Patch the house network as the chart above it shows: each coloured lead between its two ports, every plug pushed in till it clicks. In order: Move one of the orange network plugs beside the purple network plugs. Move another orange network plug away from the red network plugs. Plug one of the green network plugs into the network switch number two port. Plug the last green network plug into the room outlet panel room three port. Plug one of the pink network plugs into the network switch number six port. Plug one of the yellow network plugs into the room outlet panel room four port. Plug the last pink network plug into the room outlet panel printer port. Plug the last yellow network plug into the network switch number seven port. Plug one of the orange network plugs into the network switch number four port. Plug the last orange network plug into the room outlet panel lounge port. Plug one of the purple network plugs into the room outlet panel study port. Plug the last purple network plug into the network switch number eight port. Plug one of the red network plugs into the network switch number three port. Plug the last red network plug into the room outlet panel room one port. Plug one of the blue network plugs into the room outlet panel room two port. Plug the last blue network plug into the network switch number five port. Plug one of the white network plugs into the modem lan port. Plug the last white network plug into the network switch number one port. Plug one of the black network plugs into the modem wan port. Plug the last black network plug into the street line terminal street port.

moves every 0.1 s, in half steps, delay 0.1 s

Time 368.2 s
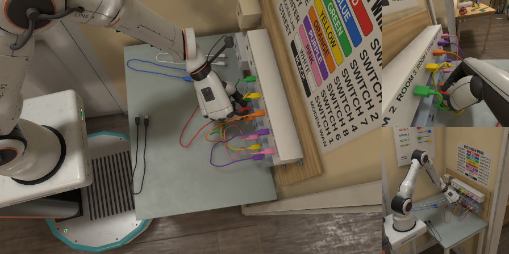C571 R537696335567573513504513401000t518552676i523582678m509564590r485561580l469560572e435568325

Rt503496501i499503500r500498507l501497509
Rt503495501
R497498499t503495501i499503501m500500503r500500503
R487498498t503494501m500500503l500500502
R475496495t503494501i499503501r500500503
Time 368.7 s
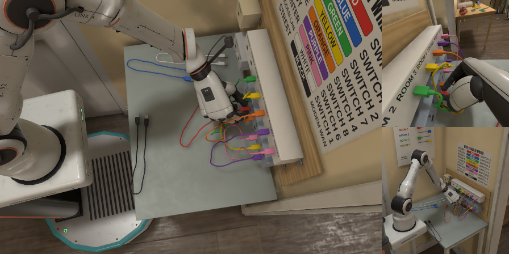C571 R537696335567573513504513401001t520551676i522583678m509562603r486558590l470555583e435568325

R472502495r500500502
R478506496t500496501i500503500r500499502
R488506495i500500499
R494502497t498498501
Rt498499500i500499500m499500500
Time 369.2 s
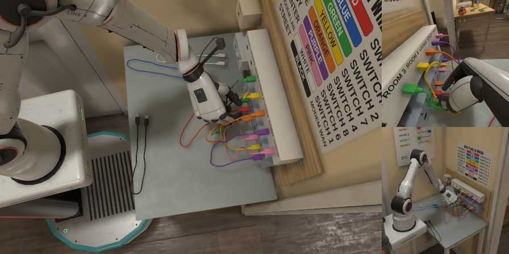C571 R532697335567573513504513401007t524546677i522586678m509562605r486557593l469555585e433567325

hold
Rt498500500
R500500500497496499500t498500500
R500500500493494499500
R499500498492494498500t499500500
R499500498492494498500
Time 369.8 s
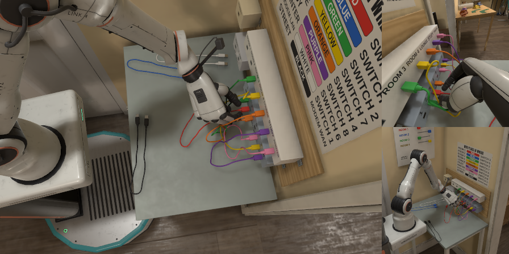C571 R532698335567573512506511401006t521547677i522585678m508562605r486557594l469555585e433567326

R499502498492492498500t499501500
R497500499492492498500
R497500499492494498500
R497500499492494498500
R499502498495496498500
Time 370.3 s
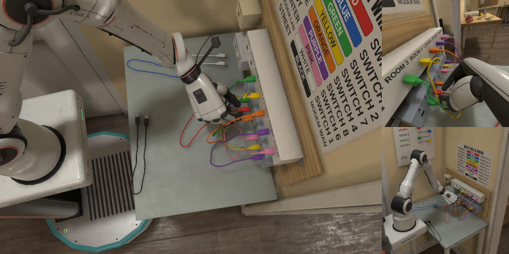C571 R532698335567573511513503401005t521548677i522585678m508562605r486557594l469555585e434568327

hold
hold
Rt500503500i500497500
Rt500505500i500495500
Rt500505500i500495500
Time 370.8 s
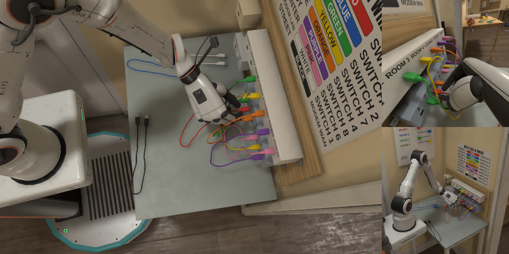C571 R532699335567573510514501401002t521550677i522584678m508562605r486557594l469555585e434569328

Rt500505500i501495500
Rt500505500i500499500
Rt500501499i500498499
Rt500507497i501491497m501500498r500500499l501501499
Rt501508497i502489497m501500496r500501497l501501497
